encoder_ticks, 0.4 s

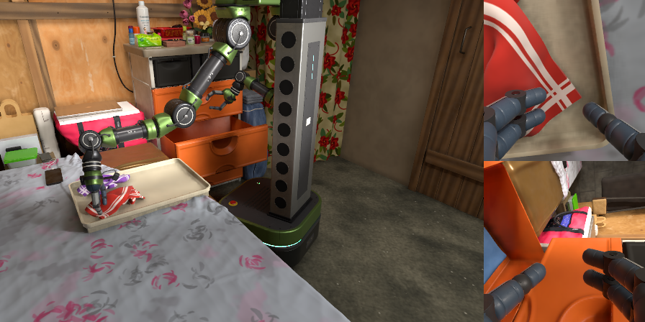R joints 3 -19 132 22 -89 -41, 467 -104 705, 70 64 -31, 23 21 95, 36, tips 0 -27 146, 12 26 146, -12 26 146. L joints 66 35 53 -33 -78 -105, 278 793 546, 7 -7 -100, -73 68 -9, 36, tips 0 27 145, 12 -26 147, -12 -26 147. Torso joints 368. Base. Camera -716 1376 1192, 50 -76 -41, -84 -54 0
2082,1836,3546,2300,1030,1585,36,0,-27,146,12,26,146,-12,26,146,2804,2446,2653,1668,1163,852,36,0,27,145,12,-26,147,-12,-26,147,368,0,0,2048

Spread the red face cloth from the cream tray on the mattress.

2082,1836,3546,2300,1030,1585,36,0,-27,146,12,26,146,-12,26,146,2802,2452,2602,1656,1205,884,36,0,28,145,12,-26,147,-12,-26,147,368,0,0,2048
